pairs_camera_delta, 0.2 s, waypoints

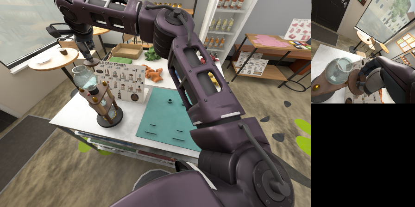R -282 -193 444, 1 62 78, -67 -57 46, 12, tips 13 26 104, 20 50 105, 5 51 105, -8 36 47, -19 35 43. Base. Head -28 52. Camera 1506, 0 -62 -78

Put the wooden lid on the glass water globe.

position x=-38 y=-3 z=-17 rotation rx=+0.3 ry=-0.1 rz=+0.4 grip=-12 thumb thumb_x=-1 thumb_y=+8 thumb_z=-2 index index_x=-1 index_y=-3 index_z=-1 middle middle_x=+0 middle_y=-6 middle_z=-3 ring ring_x=+0 ring_y=+0 ring_z=+0 little little_x=+0 little_y=+0 little_z=+0 | base forward=+0 left=+0 turn_left=+0.0
